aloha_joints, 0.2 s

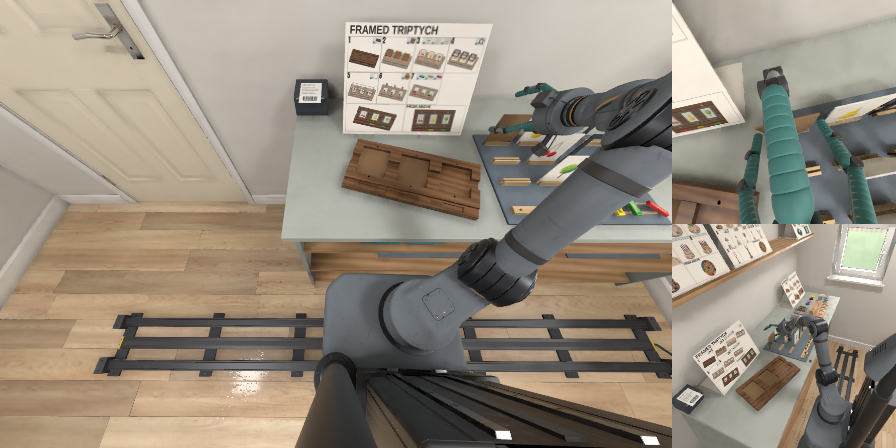R joints 61 -21 22 99 52 40 -127, 636 -360 101, 76 2 -65, 35 -86 38, 113. Torso joints 550. Base. Camera 4 171 565, 47 1 -89, 3 -100 0
[1.064, -0.369, 0.382, 1.726, 0.906, 0.702, -2.224, 0.88, 0.550, 0.000, 0.000, 0.000]

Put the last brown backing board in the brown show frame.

[1.060, -0.372, 0.398, 1.720, 0.926, 0.687, -2.236, 0.88, 0.550, 0.000, 0.000, 0.000]
